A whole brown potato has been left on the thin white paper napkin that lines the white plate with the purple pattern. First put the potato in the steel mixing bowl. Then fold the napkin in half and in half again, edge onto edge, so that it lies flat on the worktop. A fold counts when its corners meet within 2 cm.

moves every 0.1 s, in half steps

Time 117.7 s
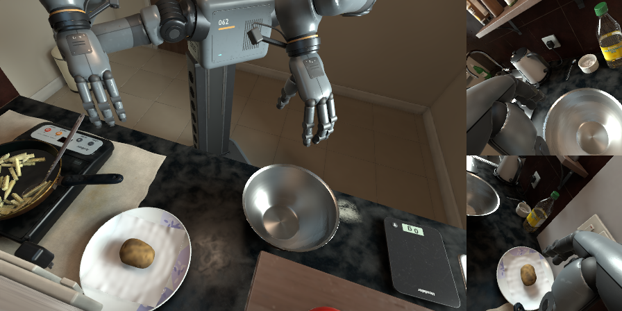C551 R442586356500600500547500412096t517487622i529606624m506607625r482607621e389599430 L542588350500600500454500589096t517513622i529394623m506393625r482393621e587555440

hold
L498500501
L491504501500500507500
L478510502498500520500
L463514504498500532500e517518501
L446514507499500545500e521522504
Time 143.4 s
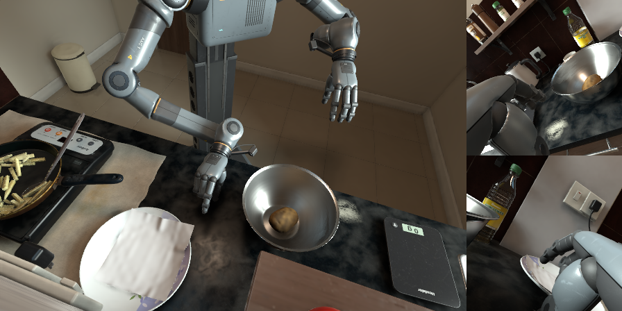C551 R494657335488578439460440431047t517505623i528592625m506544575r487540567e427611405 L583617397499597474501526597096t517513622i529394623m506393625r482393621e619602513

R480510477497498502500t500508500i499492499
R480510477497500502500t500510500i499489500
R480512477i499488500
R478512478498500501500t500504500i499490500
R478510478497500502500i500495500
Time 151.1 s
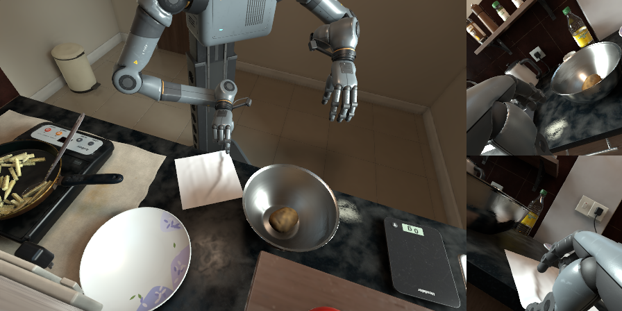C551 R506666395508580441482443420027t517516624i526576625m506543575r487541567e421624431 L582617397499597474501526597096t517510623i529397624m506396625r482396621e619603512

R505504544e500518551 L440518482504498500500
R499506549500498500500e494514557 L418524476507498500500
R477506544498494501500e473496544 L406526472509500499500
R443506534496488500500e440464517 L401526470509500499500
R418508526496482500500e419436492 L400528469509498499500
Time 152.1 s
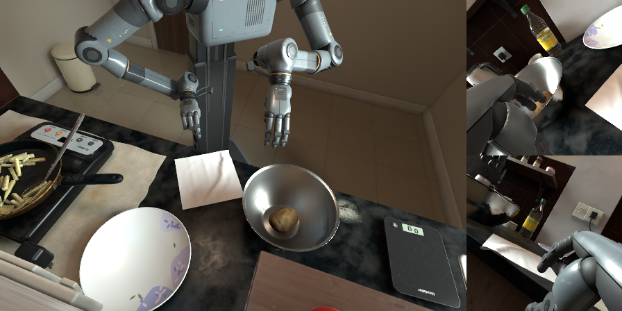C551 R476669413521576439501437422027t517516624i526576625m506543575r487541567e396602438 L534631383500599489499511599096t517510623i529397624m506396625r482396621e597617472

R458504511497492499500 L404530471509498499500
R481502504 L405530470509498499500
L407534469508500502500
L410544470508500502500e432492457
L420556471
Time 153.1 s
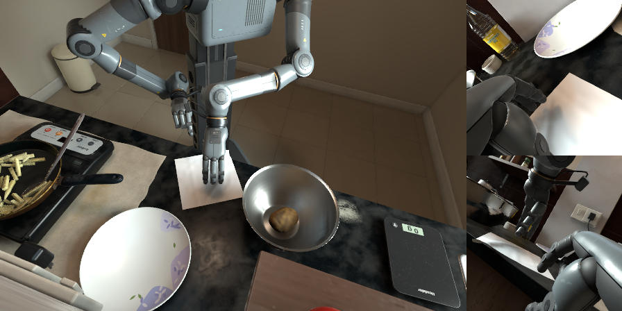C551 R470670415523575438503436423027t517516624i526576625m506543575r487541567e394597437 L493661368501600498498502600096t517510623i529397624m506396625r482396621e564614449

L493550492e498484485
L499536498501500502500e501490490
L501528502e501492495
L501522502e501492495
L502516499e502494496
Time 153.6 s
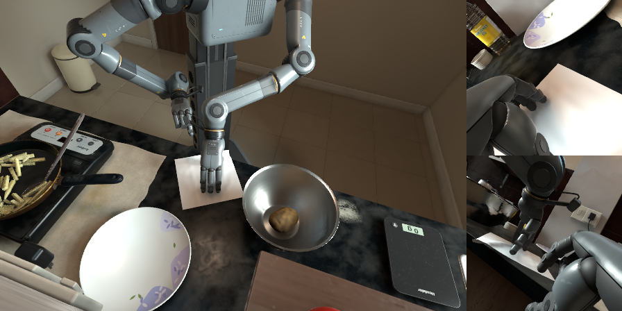C551 R470670415523575438503436423027t517516624i526576625m506543575r487541567e394597437 L492671367501600498498502600096t517510623i529397624m506396624r482396621e564610447

hold
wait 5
R501500497
hold
hold
R499500498 L503508501e503496498
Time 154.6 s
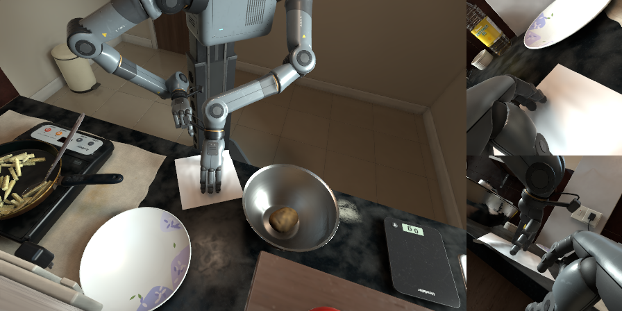C551 R471670415523575438503436423027t517516624i526576625m506543575r487541567e394597437 L492671367500600498498502600096t517511623i529397624m506396624r482396621e564610446

L501506502e507490491
L499506505500508500500t500499500e514484489
L496506509500518500500m500500501e519486493
L497506514503524501500e522492498
L494506517502528499500e523494500
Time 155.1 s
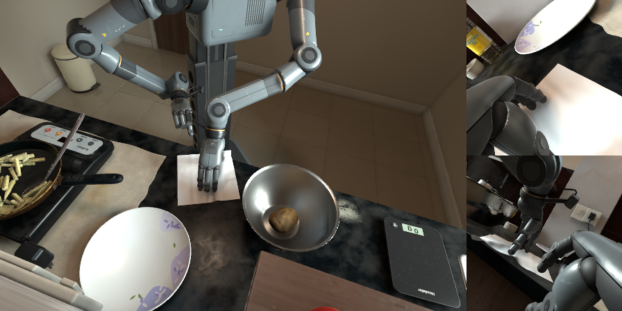C551 R470670415523575438503436423027t517516624i526576625m506543575r487541567e394597437 L491671369500600498511502599096t517510623i529397624m506394625r482396621e568606444

L492506518500532500500t500500499m500502500e525492499
L491506520501534502500t500501499m500503500
L491506520501534502500t500503498m500503500
L491506520502534499500t500504498
L492506518502532499500
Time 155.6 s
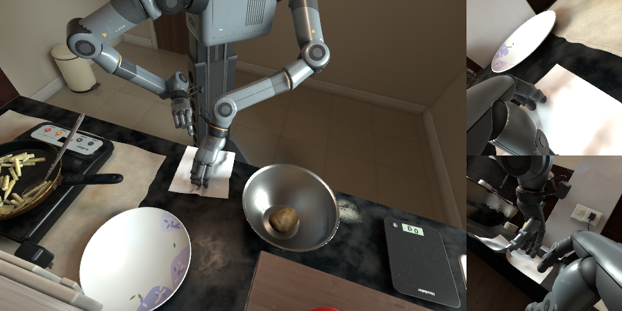C551 R470670415523575438503436423027t517516624i526576625m506543575r487541567e393597437 L488671374500600497541503591096t517512621i529397624m506395624r482396621e574604443

L492504518503530501500t500502500
L493504516503526501500t500499502m500503501
L494504513501522502500t500498502
L497500511492514507500t500497502
L502496508486504511500t501496501
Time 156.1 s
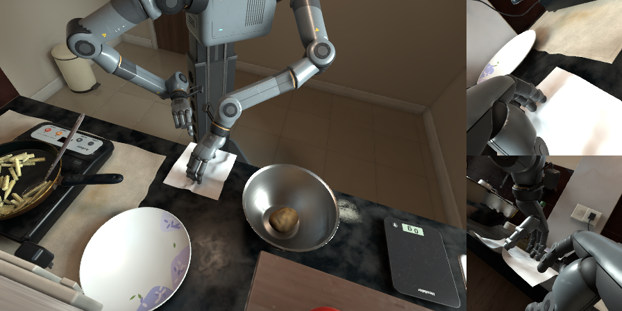C551 R470670415523575438503436423027t517516624i526576625m506543575r487541567e393597437 L487670377496600494557507582096t515513622i529397624m506398625r482396621e578602443

L503496505489500509500t502495502m500499500
Lm500498500
Lt502496501
L499504498498500501500t502496501
hold
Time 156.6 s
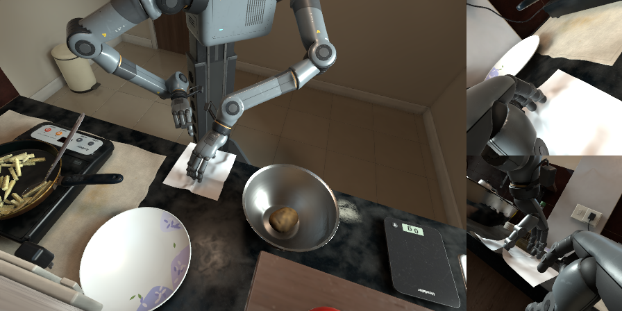C551 R470670415523575438503436423027t517516624i526576625m506543575r487541567e393597437 L487670377494599491556511582096t516511622i529397624m506396625r482396621e580604446

Lt502496501
hold
L500500500t502496502e504498500
L500482500
L503464501
L517460509493496504500t500500501
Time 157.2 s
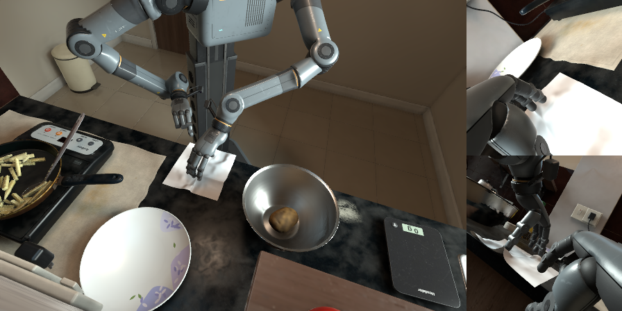C551 R470670414523575438503436423027t517516624i526576625m506543575r487541567e393597437 L487666377493599490556512582095t518507624i529397624m506396625r482396621e582602445

L536464521490492506500t499502499
L560470534483486510500t499503499
L578476545477480512500e575540588
L579488551475480513500e567546605
L574498549475480513500e551550616
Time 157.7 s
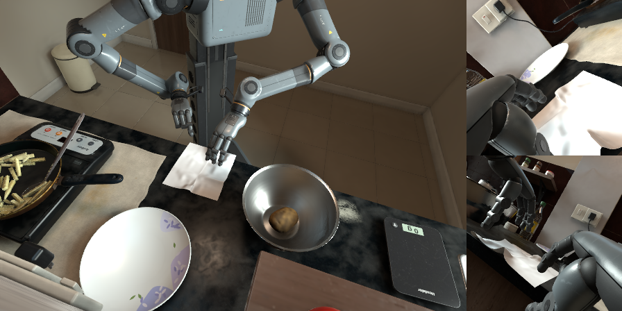C551 R471670415523575438503436423027t517516624i526576625m506543575r487541567e393597437 L503658386487595472543531585096t517510623i529397624m506396625r482396621e598610463

L563516551473482514500e531554626
L550532552470486513500e510556634
L542546554468488512500e490554636
L536554553468490509500e485538616
L527550545476492507500e489520579
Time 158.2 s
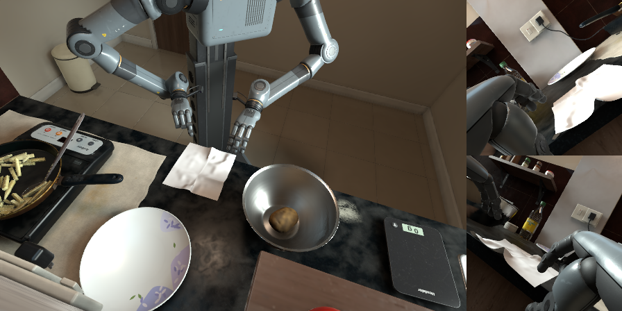C551 R470670415523575438503436423027t517516624i526576625m506543575r487541567e393597437 L516666399482582445527558577096t517510623i529397624m506396625r482396621e601623497

L517538532484496505500
L509522515492498502500
hold
hold
hold
hold
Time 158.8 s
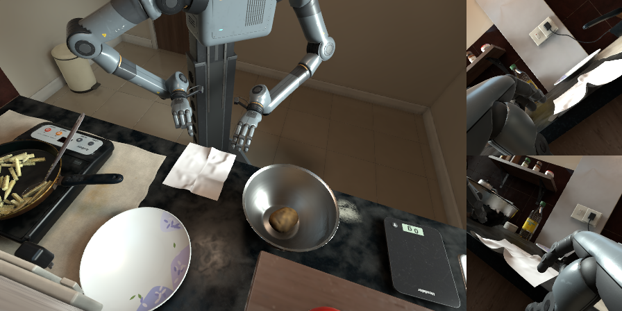C551 R470670415523575438503436423027t517516624i526576625m506543575r487541567e393597437 L518671403481577439524564573096t517510623i529397624m506396625r482396621e600624502

Lm500506500r500502500
Lt500501500i500499500m500529494r502519500
Lt499502499i500498500m500553474r504550486
Lm500550457r504558461
Lt500502499m500531460r503543448
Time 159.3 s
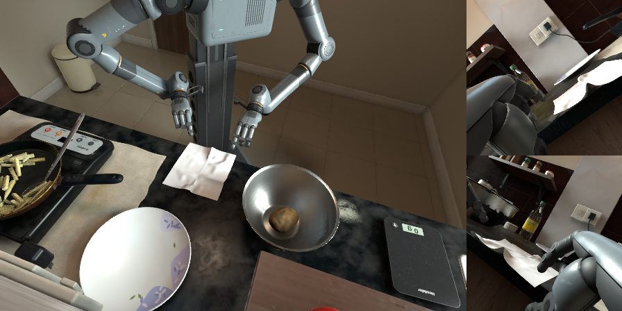C551 R470670415523575438503436423027t517516624i526576625m506543575r487541567e393597437 L518671403481577439524564573073t517512622i529394624m506451593r487452597e600624502

Lr501517459
hold
Lm500501494
Lr500500498
hold
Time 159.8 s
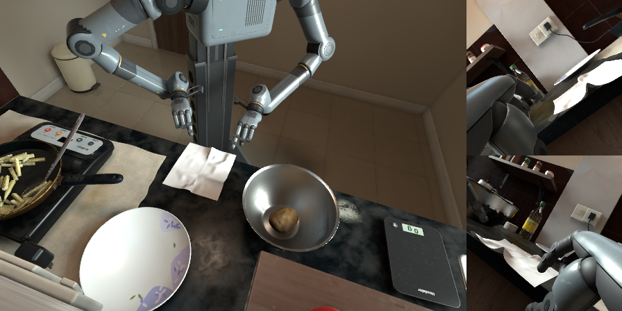C551 R470670415523575438503436423027t517516624i526576625m506543575r487541567e393597437 L518671403481577439524564573071t517513622i529395624m506456575r487460567e600624502

hold
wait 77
R506504490 L497504490t500489502i500503501
R511508479 L492506479t500484502i499509501
R513510476 L491508473t500482501i499511501
R515510475 L490510471t500487500i499512500
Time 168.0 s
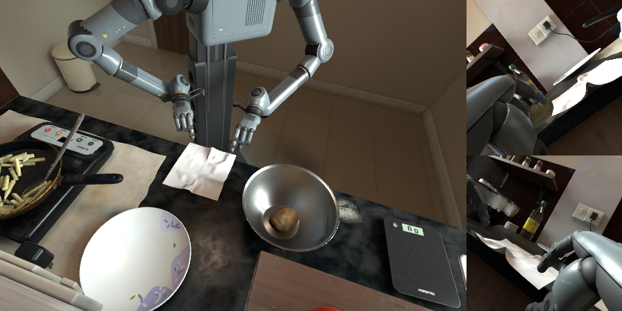C551 R472671411523575438503436423027t517516624i526576625m506543575r487541567e394598436 L517672399481577439524564573053t517499624i528403625m506456575r487460567e598625499

R513508476 L489510474t500488500i499511500
R509506476 L491506477t500491500i499512500
R504504479 L495504480t500492500i499512500
R500502484 L493502481t500497500i500502500
R495500484 L494500482t500490499i500505500m500500499r500500499
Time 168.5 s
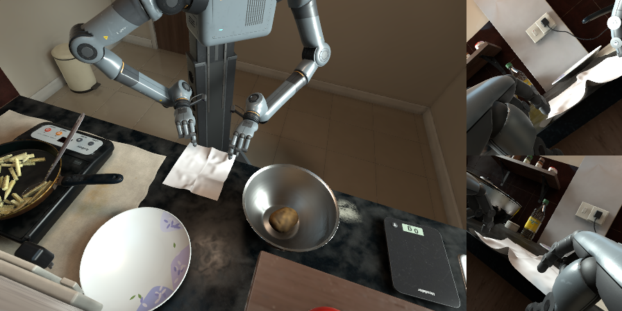C551 R474673405523575438503436423027t517516624i526576625m506543575r487541567e395599434 L515674393481577439524564573031t517485623i527419625m506456575r487460567e595627494

R495498484 L495498484t500502500i500502500m500500501r500501500
R497494488 L497494488t500499500i500505500m500500501r500500501
R498492492 L498492492t500498500i500506499m500500501r500500501
R500492496 L498492497t501485498i499515498m500500497r500500498
R499492498 L499492498t500498500i500503500m500500499r500500499
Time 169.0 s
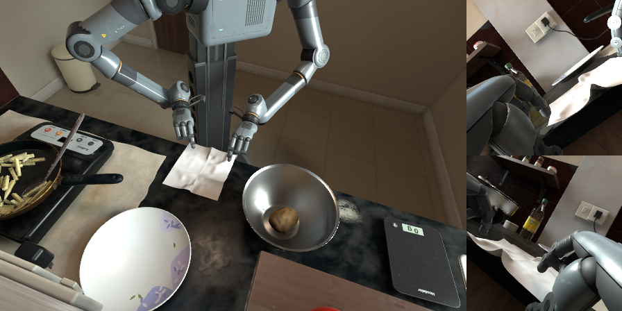C551 R473672402523575438503436423027t517516624i526576625m506543575r487541567e395597433 L514672390481577439524564573021t517479623i526427624m506456575r487460567e593627493

R500494500 L500494500t499504501i500497501
Lt499509501r500500501
Lm500500501
hold
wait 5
Rt500506500i500494500 Lt500495500i499506500
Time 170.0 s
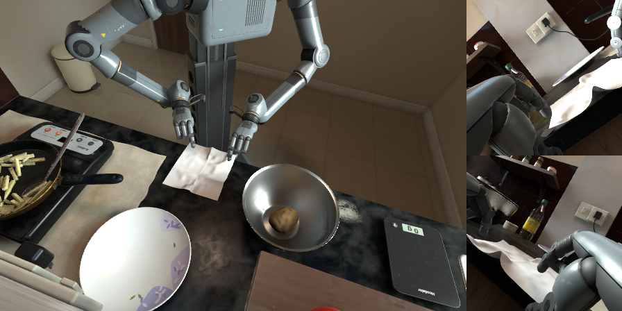C551 R473671402523575438503436423027t517516624i526576625m506543575r487541567e395597433 L514671390481577439524564573027t517483623i526424625m506456575r487460567e594627493

hold
Ri500494500 Lt500495500i499506500
Rt500505500i500494500 Lt500496500i499506500
Rt500505500i500494500 Lt500496500i499506500
Ri500494500 Li499507499
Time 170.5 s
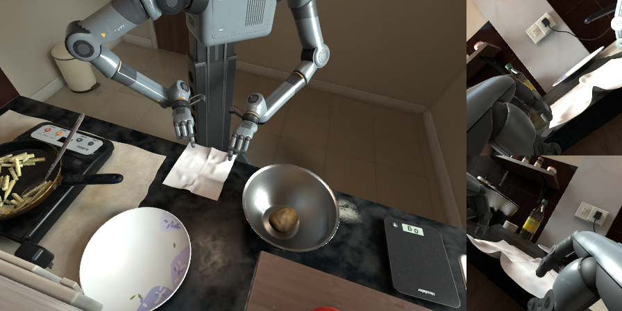C551 R473671402523575438503436423015t517524624i525567625m506543575r487541567e395597433 L514671390481577439524564573016t517477623i525433625m506456575r487460567e594627493

Rt500505500i500493500 Lt500496500i499507499
Rt500505500i500494500 Lt500496500i499506500
Rt500505500i500493500 Lt500496500
Rt500505500i500493500 Lt500496500i500504500
Rt500505500i500493500 Lt500496500i499506500
